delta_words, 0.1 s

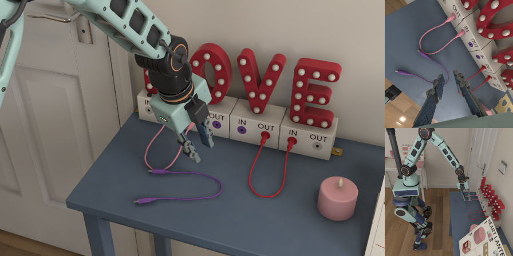R -6 719 843, 20 94 27, 65 -33 69, 30. Camera 817, -2 62 78, 100 3 0

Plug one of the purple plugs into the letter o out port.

R left 36 down 5 near 20 tipnear 5 ccw 17
